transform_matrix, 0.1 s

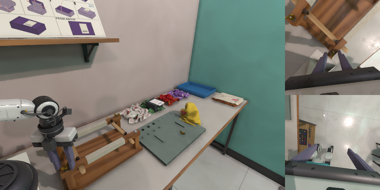R 416 -145 416, 0 0 -100, 0 -100 0, 128. L 141 536 152, 0 0 -100, 77 -64 0, 44. Base. Head 49 24. Camera 131 69 612, 60 69 -41, 75 -66 0
right matrix: 1.000 0.000 0.000 0.416 0.000 -1.000 -0.001 -0.145 0.000 0.001 -1.000 0.416; gripper: 0.128
left matrix: 0.639 0.769 0.000 0.141 0.769 -0.639 -0.005 0.536 -0.004 0.003 -1.000 0.152; gripper: 0.044
base: 0.000 0.000 0.000
head: 0.849 0.421

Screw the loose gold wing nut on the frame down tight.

left matrix: 0.219 0.976 -0.006 0.141 0.976 -0.219 0.000 0.536 -0.002 -0.006 -1.000 0.152
